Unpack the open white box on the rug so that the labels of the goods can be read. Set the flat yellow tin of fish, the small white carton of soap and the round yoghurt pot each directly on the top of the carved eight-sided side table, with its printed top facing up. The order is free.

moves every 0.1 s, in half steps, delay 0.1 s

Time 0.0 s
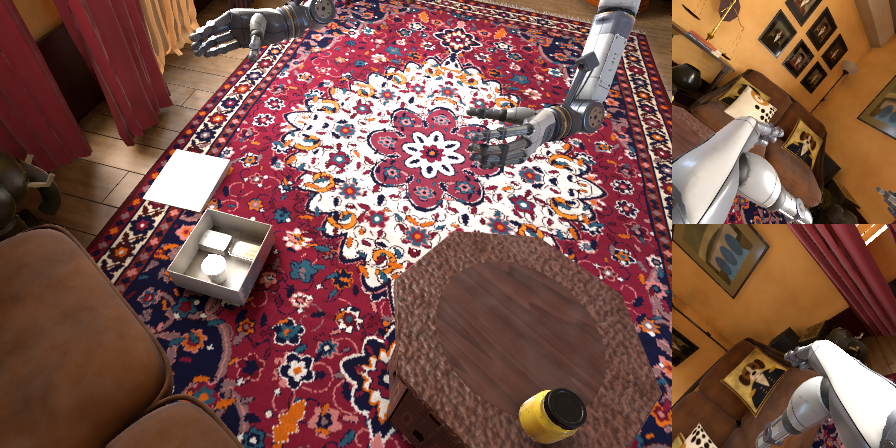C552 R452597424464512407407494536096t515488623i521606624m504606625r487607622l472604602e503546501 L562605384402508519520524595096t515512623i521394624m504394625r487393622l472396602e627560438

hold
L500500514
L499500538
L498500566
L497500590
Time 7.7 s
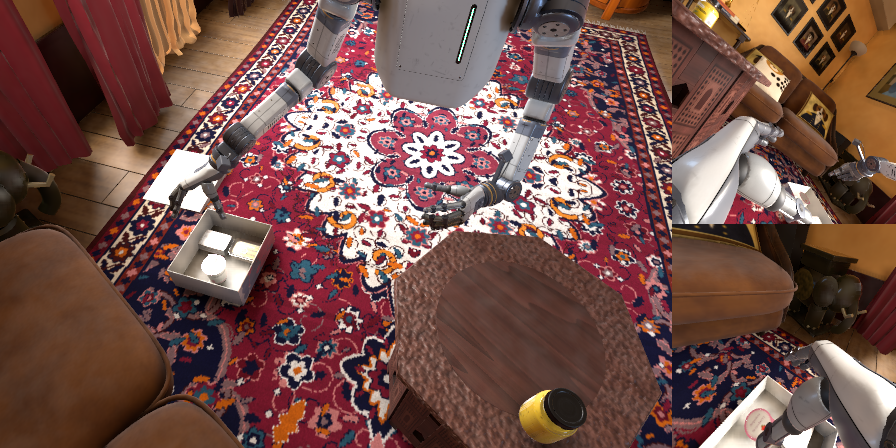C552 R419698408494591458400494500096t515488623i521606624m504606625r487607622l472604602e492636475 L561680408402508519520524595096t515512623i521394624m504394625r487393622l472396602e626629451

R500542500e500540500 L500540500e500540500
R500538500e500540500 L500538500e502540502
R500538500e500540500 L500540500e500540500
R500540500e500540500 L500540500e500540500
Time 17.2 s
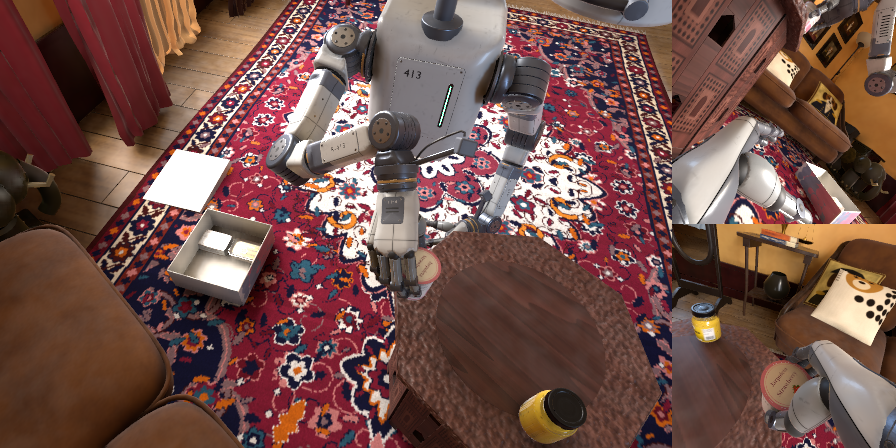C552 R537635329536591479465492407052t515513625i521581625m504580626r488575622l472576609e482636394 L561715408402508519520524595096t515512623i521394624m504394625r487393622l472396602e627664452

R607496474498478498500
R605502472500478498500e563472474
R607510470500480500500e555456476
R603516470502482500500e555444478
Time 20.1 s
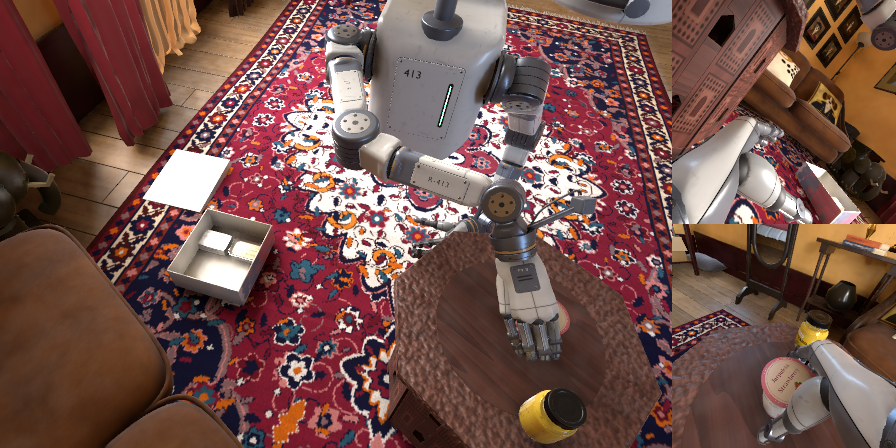C552 R586650315541591491493494400090t515494625i521599625m504599626r487599621l472597606e512614383 L561715408402508519520524595096t515512623i521394624m504394625r487393622l472396602e627664452

R472444503500500502500e472464501
R450438506500502502500e454472502
R424450511498502502500e428484504
R402472513494502504500e404492513
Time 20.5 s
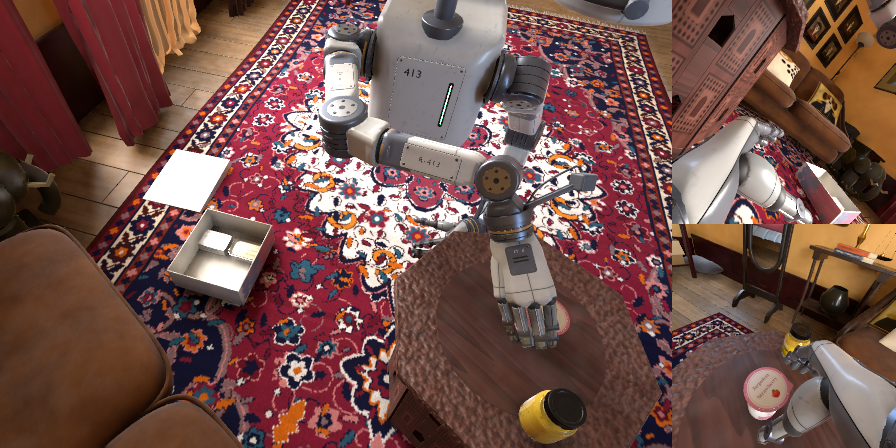C552 R578638316540591491492493401090t515494625i521599625m504599626r487599621l472597606e506607383 L561715408402508519520524595096t515512623i521394624m504394625r487393622l472396602e627664452

R392490514488502502500e393500522
R392502514486502502500
R394516514484504503500
R392522514482504505500
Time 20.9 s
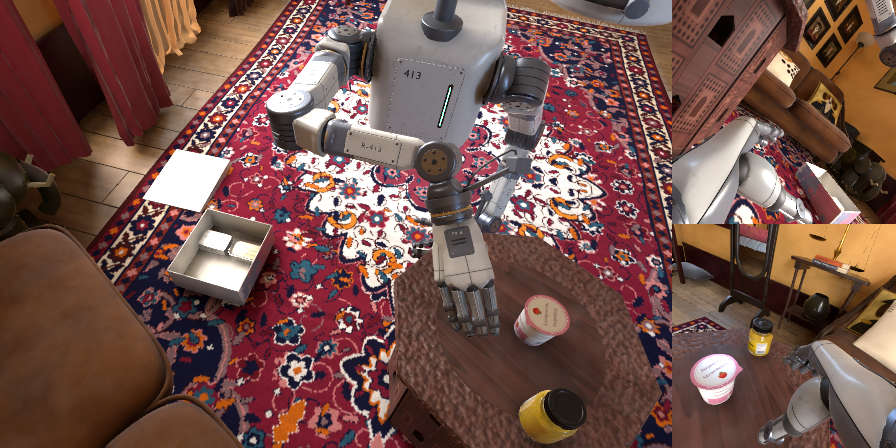C552 R555637318538591481490484402090t515494625i521599625m504599626r487599621l472597606e485607388 L561715408402508519520524595096t515512623i521394624m504394625r487393622l472396602e627665452

R398524515484504507500
R396528516488506508500e426516553
R400530515490506510500e438510552
R398534515492506512500
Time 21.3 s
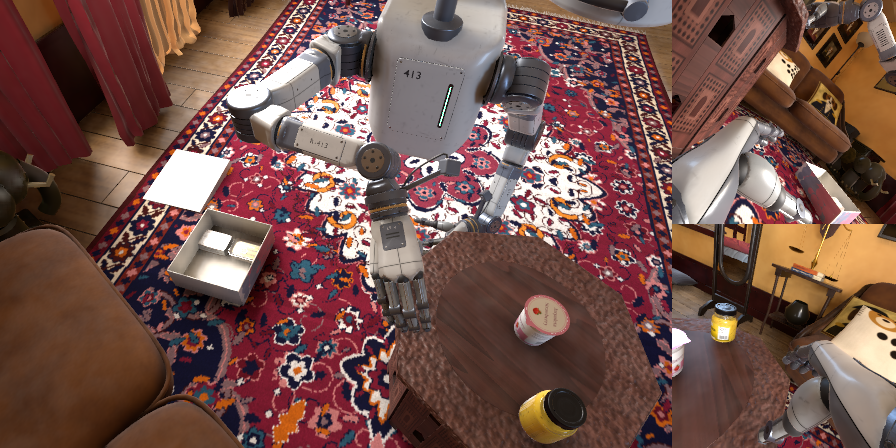C552 R532642321532590469487472405090t515494625i521599625m504599626r487599621l472597606e466613398 L561715408402508519520524595096t515512623i521394624m504394625r487393622l472396602e627665452

R401536517492506514500
R403538521492506514500
R405538523493508516500
R407538525495508516500e462508561
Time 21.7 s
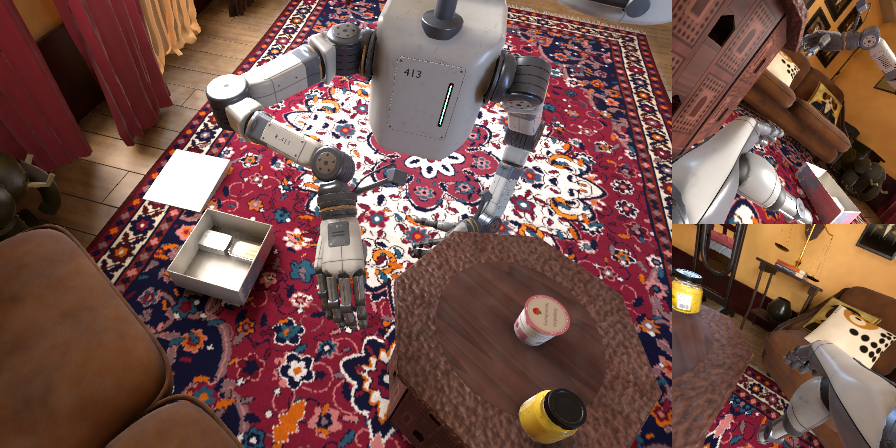C552 R510650325521590462486465407090t515494625i521599625m504599626r487599621l472597606e454617411 L561715408402508519520524595096t515512623i521394624m504394625r487393622l472396602e627664452

R407540529495508516500e466506563
R409542531497510516500e470508563
R411546537499510518500
R413546541499510518500
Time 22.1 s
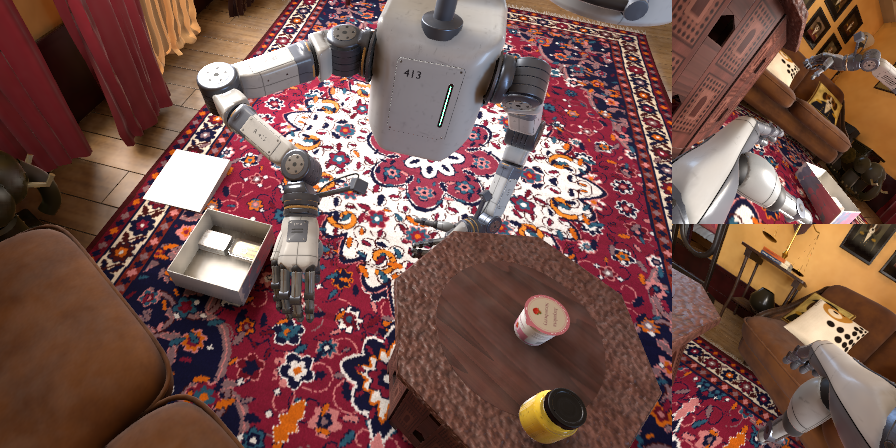C552 R489659332507591458485460410090t515494625i521599625m504599626r487599621l472597606e446619425 L561715408402508519520524595096t515512623i521394624m504394625r487393622l472396602e627664452

R419548545501510518500
R424548549503510518500
R426548555505508516500
R428552560507510516500
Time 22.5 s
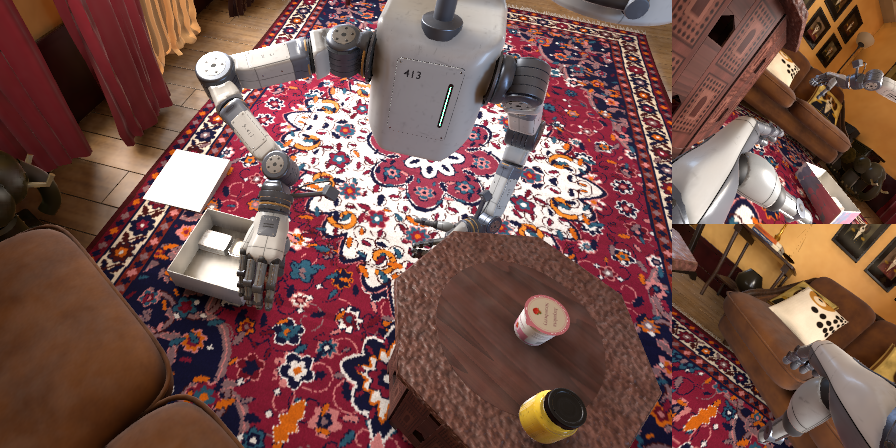C552 R471669343491591459484458411090t515494625i521599625m504599626r487599621l472597606e442621438 L561715408402508519520524595096t515512623i521394624m504394625r487393622l472396602e627664452

R434552564509510516500
R440552568510510514500
R444554572510508514500
R451554576510508512500
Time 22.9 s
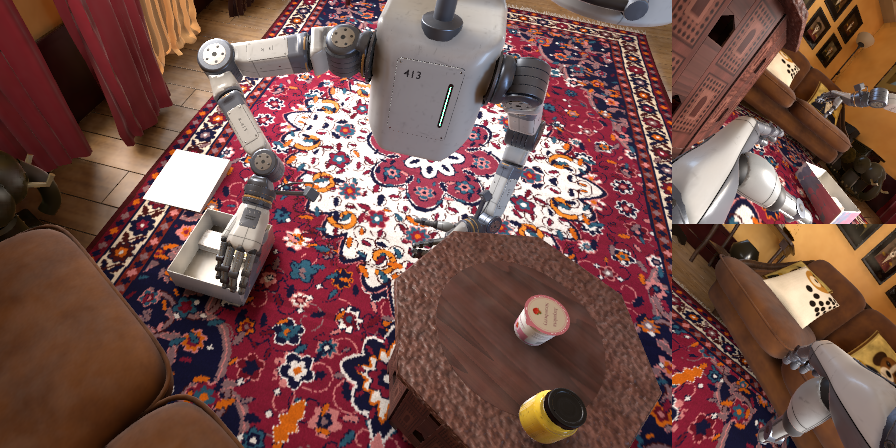C552 R456681357479592466482462409090t515494625i521599625m504599626r487599621l472597606e441621451 L561715408402508519520524595096t515512623i521394624m504394625r487393622l472396602e627665452

R457554578512508512500
R461556581514510510500
R467556583514508508500
R471556585514508508500
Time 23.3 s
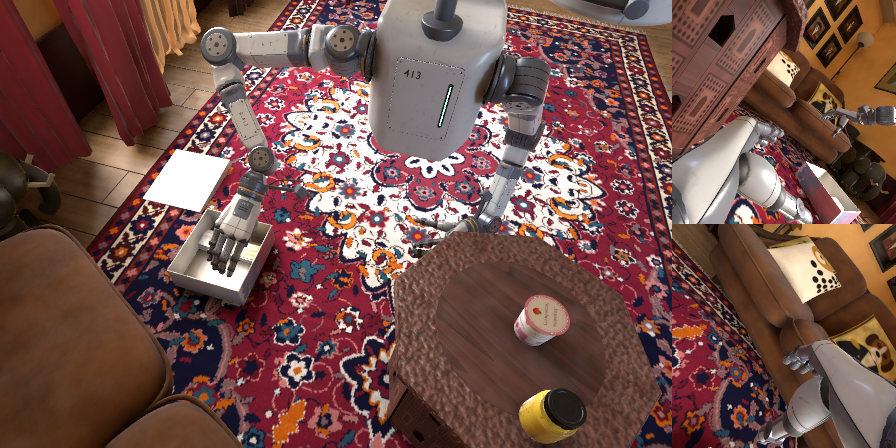C552 R446693375469592476479469407090t515494625i521599625m504599626r487599621l472597606e442619461 L561715408402508519520524595096t515512623i521394624m504394625r487393622l472396602e627665452

R475558585514506506500
R479558587516506503500
R483558585518506499500
R485562583520506493500
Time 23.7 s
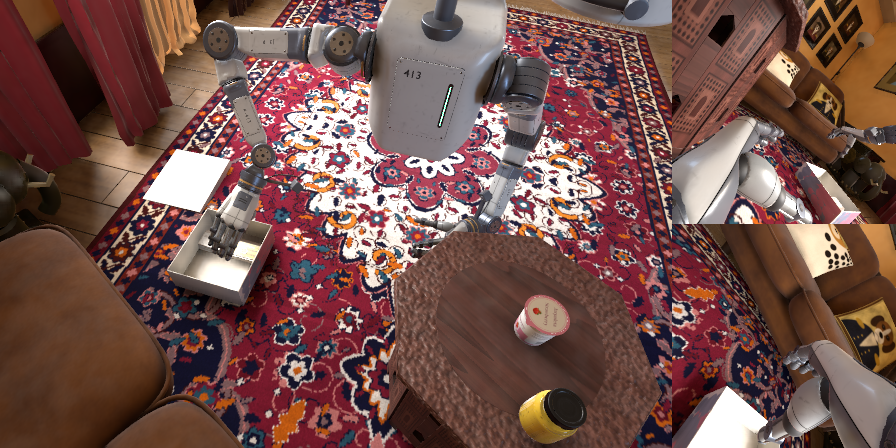C552 R441705395465593488476479405090t515494625i521599625m504599626r487599621l472597606e442617466 L561715408402508519520524595096t515512623i521394624m504394625r487393622l472396602e627665452

R487564579518504489500
R491564576516504489500
R494562568514504492500
R498560554510502496500
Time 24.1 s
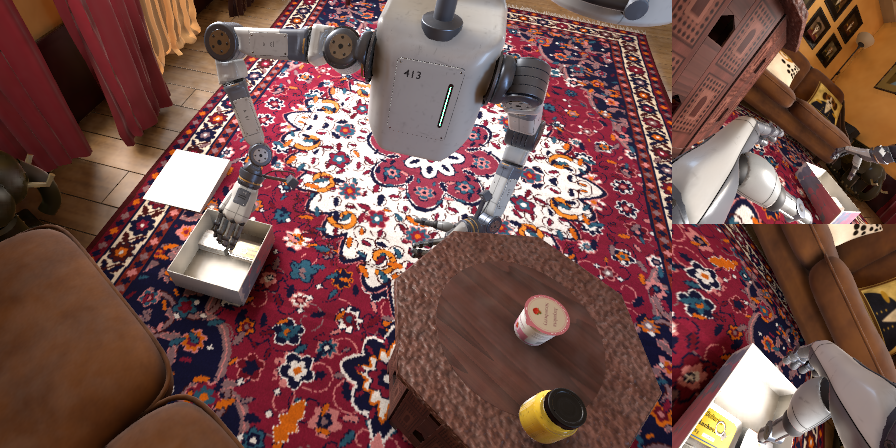C552 R439719412472596501472493404090t515494625i521599625m504599626r487599621l472597606e443617468 L561715408402508519520524595096t515512623i521394624m504394625r487393622l472396602e627665452

R499558542
R501552530502502500500e499532474
R501542518
R498534506
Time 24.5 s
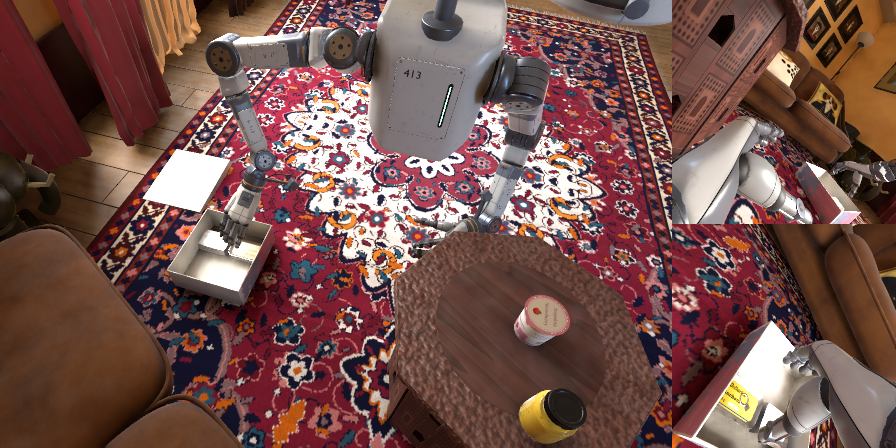C552 R439731421473596504471496404090t515494625i521599625m504599626r487599621l472597606e443623464 L561715408402508519520524595096t515512623i521394624m504394625r487393622l472396602e627664452

R500522506
R500506500
hold
hold
R498518502
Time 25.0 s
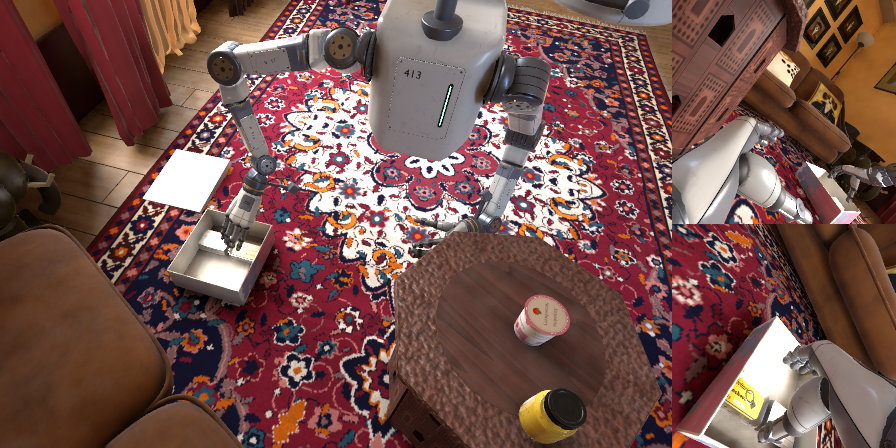C552 R439735422473596504471496404090t515494625i521599625m504599626r487599621l472597606e443626462 L561715408402508519520524595096t515512623i521394624m504394625r487393622l472396602e627664452

R494538502502502502500
R492556502
R492566502502504502500
R496568502
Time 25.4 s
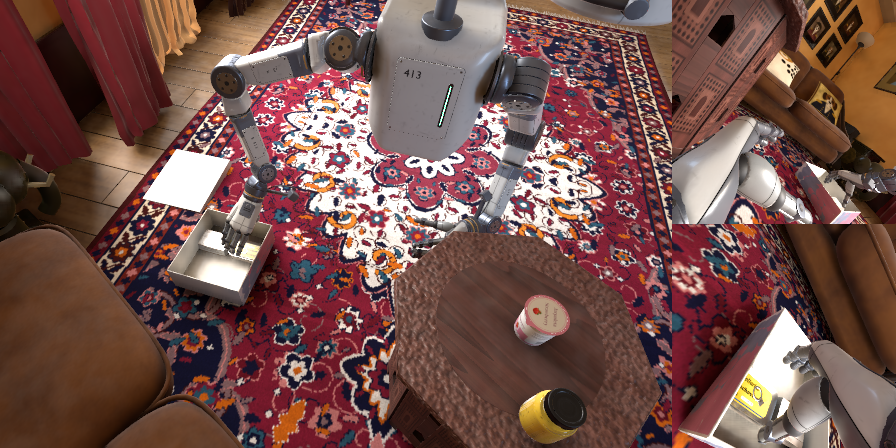C552 R437744422472596505470497405090t515494625i521599625m504599626r487599621l472597606e444632458 L561715408402508519520524595096t515512623i521394624m504394625r487393622l472396602e627664452

R498560502
R500550502e521544475
R500542500
R500530498
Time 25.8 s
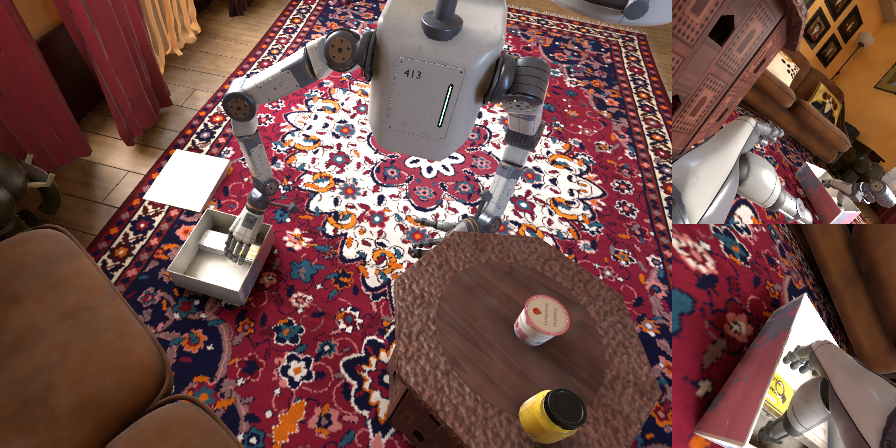C552 R437756422472596506469497405090t515494625i521599625m504599626r487599621l472597606e449644452 L561715408402508519520524595096t515512623i521394624m504394625r487393622l472396602e627664452

R500522502
R500512500
hold
hold
